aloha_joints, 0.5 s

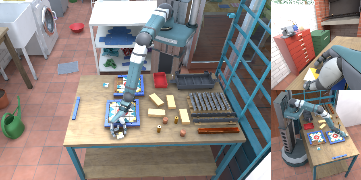R joints -5 91 60 -30 64, 799 100 24, 50 58 -64, 76 -65 0, 33, tips 15 13 125, 15 79 126, 6 43 74. Torso joints 818. Base. Camera 1339 546 1067, -61 -37 -70, -52 85 0
[-0.085, 1.591, 1.039, -0.524, 1.108, 0.34, 0.015, 0.013, 0.125, 0.015, 0.079, 0.126, 0.006, 0.043, 0.074, 0.818, 0.000, 0.000, 0.000]

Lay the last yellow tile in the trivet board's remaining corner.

[-0.086, 1.624, 1.006, -0.531, 1.113, 0.21, 0.015, 0.021, 0.125, 0.015, 0.067, 0.126, 0.006, 0.043, 0.074, 0.818, 0.000, 0.000, 0.000]
